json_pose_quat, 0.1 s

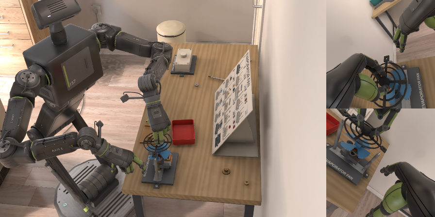R 543 -215 980, 8 5 -100, 84 54 9, 96, tips 15 -12 123, 23 106 124, 6 106 125, -10 40 66, -22 39 60. L 570 -61 1036, 2 2 -100, -81 59 -1, 18, tips 15 -30 124, 24 -64 126, 7 -63 125, -10 -42 56, -22 -42 51. Base. Camera 1350 -926 2193, -49 58 -65, 80 60 -7
{"right": {"position": [0.543, -0.215, 0.980], "rotation": [0.025, 0.480, 0.876, 0.040], "gripper": 0.096, "thumb": [0.015, -0.012, 0.123], "index": [0.023, 0.106, 0.124], "middle": [0.006, 0.106, 0.125], "ring": [-0.010, 0.040, 0.066], "little": [-0.022, 0.039, 0.060]}, "left": {"position": [0.570, -0.061, 1.036], "rotation": [0.012, -0.455, 0.890, 0.003], "gripper": 0.018, "thumb": [0.015, -0.030, 0.124], "index": [0.024, -0.064, 0.126], "middle": [0.007, -0.063, 0.125], "ring": [-0.010, -0.042, 0.056], "little": [-0.022, -0.042, 0.051]}, "base": [0.000, 0.000, 0.000]}

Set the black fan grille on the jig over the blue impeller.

{"right": {"position": [0.543, -0.214, 0.980], "middle": [0.007, 0.107, 0.125], "little": [-0.021, 0.039, 0.059]}, "left": {"position": [0.570, -0.062, 1.029], "rotation": [0.012, -0.456, 0.890, 0.000], "gripper": 0.004, "thumb": [0.017, -0.044, 0.120], "index": [0.023, -0.056, 0.123], "middle": [0.006, -0.056, 0.123], "little": [-0.022, -0.042, 0.050]}}
